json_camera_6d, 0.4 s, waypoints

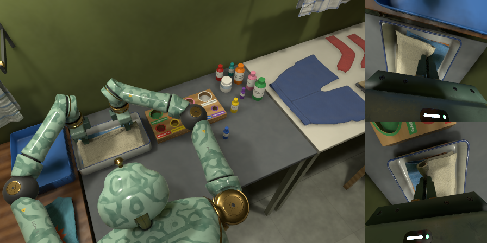R -226 20 1112, 5 60 80, 39 72 -57, 5. L -385 74 1077, 4 60 80, -39 -73 57, 4. Base. Camera 967, -4 -60 -80
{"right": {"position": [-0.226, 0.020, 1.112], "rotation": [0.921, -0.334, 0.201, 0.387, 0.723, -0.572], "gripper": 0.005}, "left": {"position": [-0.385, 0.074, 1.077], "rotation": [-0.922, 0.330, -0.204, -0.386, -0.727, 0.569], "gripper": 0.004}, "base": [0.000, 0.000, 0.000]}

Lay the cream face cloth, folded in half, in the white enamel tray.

{"right": {"position": [-0.232, 0.016, 1.133], "rotation": [0.921, -0.333, 0.202, 0.386, 0.718, -0.579], "gripper": 0.003}, "left": {"position": [-0.392, 0.070, 1.099], "rotation": [-0.922, 0.327, -0.206, -0.385, -0.730, 0.565], "gripper": 0.002}, "base": [0.000, 0.000, 0.000]}
